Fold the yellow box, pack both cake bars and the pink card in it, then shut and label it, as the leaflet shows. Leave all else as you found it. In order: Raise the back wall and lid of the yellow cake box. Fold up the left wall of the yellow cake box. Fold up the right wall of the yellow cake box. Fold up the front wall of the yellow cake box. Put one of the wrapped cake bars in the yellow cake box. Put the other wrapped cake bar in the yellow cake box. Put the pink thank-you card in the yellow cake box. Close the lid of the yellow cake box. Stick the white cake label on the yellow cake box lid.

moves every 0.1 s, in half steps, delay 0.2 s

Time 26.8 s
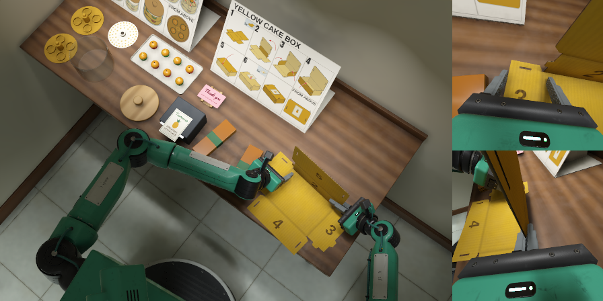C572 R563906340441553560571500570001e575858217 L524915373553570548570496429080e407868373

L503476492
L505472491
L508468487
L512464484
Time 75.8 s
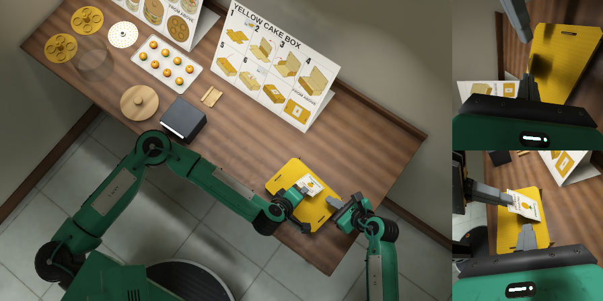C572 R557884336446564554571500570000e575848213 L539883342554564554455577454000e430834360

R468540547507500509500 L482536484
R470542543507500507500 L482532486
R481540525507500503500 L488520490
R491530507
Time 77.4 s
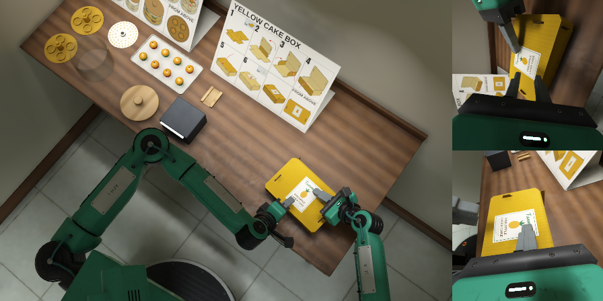C572 R547897343442557558571500571000e575854218 L523886335554564554455577454041e424834365

R458498460e498490470 L429458541
R461498465 L442466535
R465496493 L466480519
R473498524 L487492506
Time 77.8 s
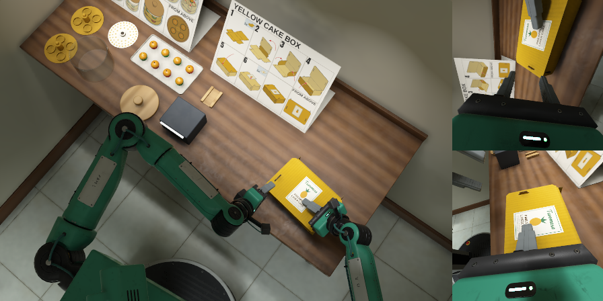C572 R537897334442557558571500570000e575852210 L507877344554564555455577454050e408828373

R500498540
R526498541
R536498537
R536498537
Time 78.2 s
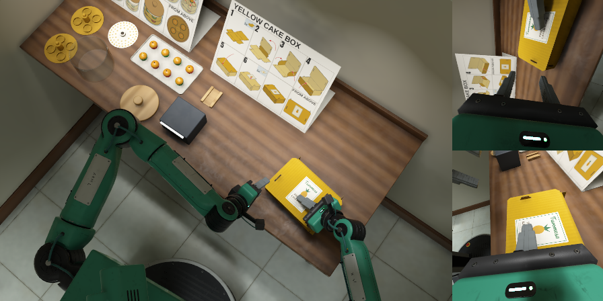C572 R538897342442557558571500571000e575853217 L507877345553565555455576454050e407828373

R532496540
R524496541
R496498529
R468498513e500494516
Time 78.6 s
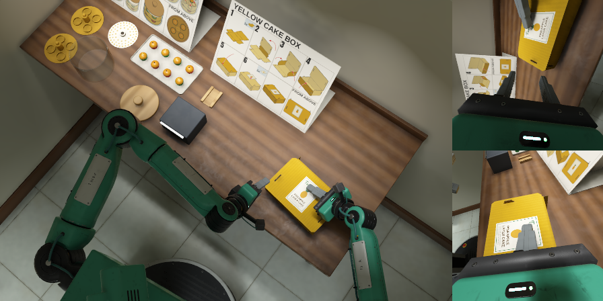C572 R546897351442557558571500571000e575855226 L507877345553564555455576454050e407828373

R458498488
R457496468
R458496460
R458496460
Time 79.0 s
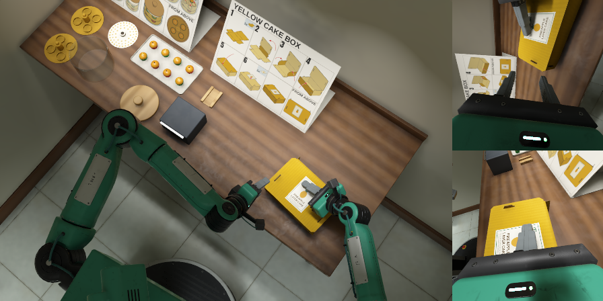C572 R538897349442557558571500571000e575854224 L507877345553564555455576454050e407828373

R462490461
R472478464500500500510
R495458468500500500509
R522444469498502498523
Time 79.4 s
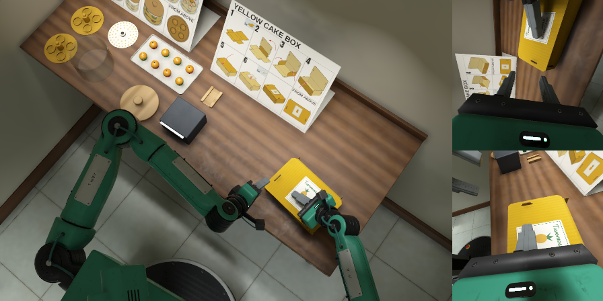C572 R531893340442557558571500570010e575852217 L507877345553564555455576454050e407828373

R547442459495504497500
R563448446495506497537e494476444
R570452441495506495500
R568456442495506495514
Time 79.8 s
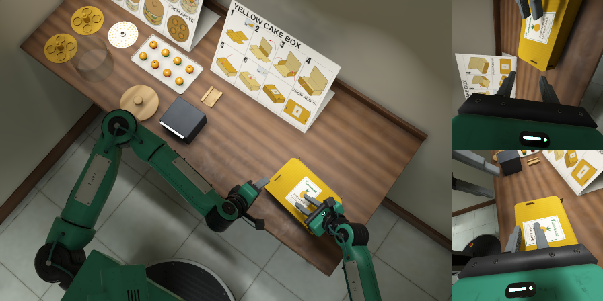C572 R540883332445560559573500568046e574848206 L507877345553564555455576454050e407828373

R559460449495506495500
R547468461495504497500
R525480478
hold
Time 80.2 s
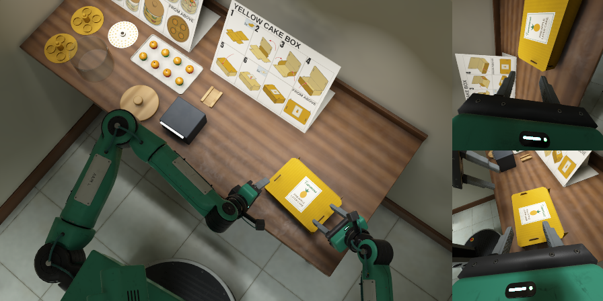C572 R554875321450564559576500565060e572846195 L507877345553564555455576454050e407828373

hold
hold
hold
hold
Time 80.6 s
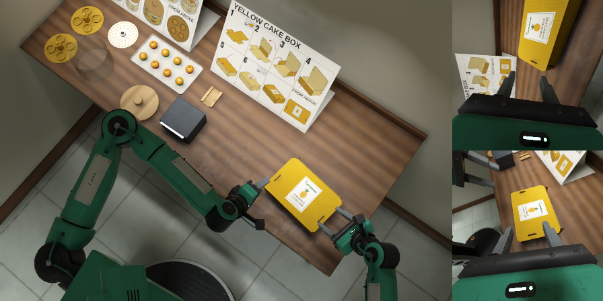C572 R555874320450564559576500565060e571846195 L507877345553564555455576454050e407828373

hold
L496498499
hold
hold
hold
R498498498
hold
R498498498500502500500
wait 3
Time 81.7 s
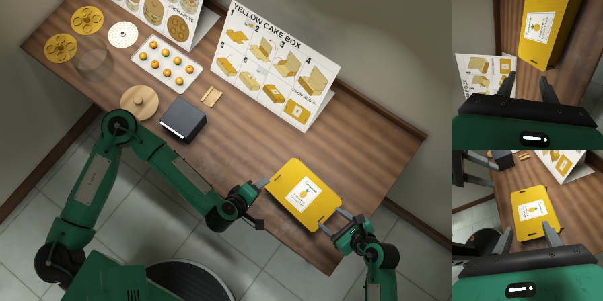C572 R555874320450564559577500564060e571846194 L507877345553564555455576454050e407828373

hold
hold
hold
hold
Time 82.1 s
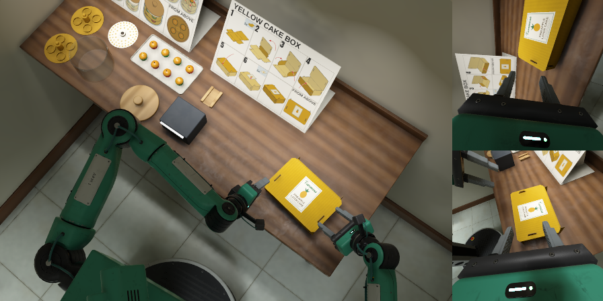C572 R555874320450564559577500564060e571846194 L507877345553564555455576454050e407828373

hold
hold
hold
hold
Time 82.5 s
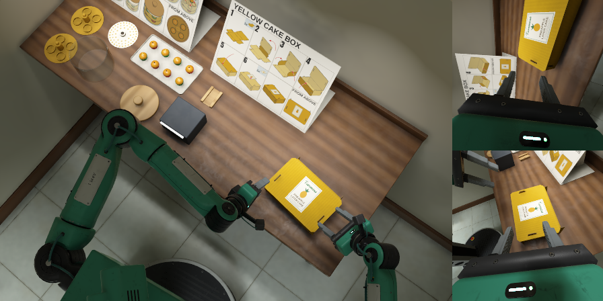C572 R555874320450564559577500564060e571846194 L507877345553564555455576454050e407828373

done
